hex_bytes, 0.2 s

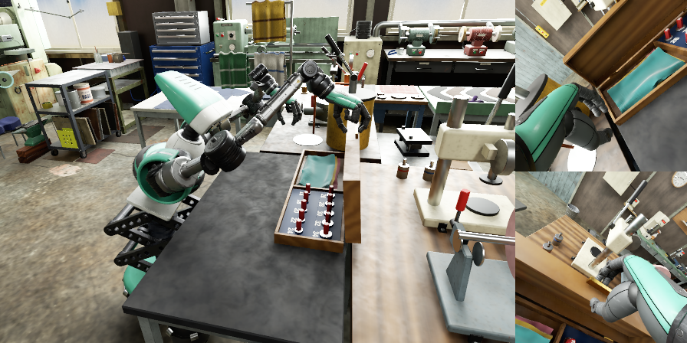R 276 365 939, 19 98 -5, 95 -20 -25, 30, tips 16 28 123, 23 72 125, 6 72 124, -10 42 56, -22 42 51. L 109 444 1240, 13 99 -4, -92 13 37, 28, tips 15 -25 124, 24 -68 126, 6 -68 125, -10 -40 66, -21 -39 59. Base. Camera 606, -2 47 88, 100 3 0

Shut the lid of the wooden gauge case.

8047FE7FC7EC7FA7FEB758008178028007EF8038017F3803800800800800800800800800800800800800B33800800800800800800800800800800800800800800800800800800
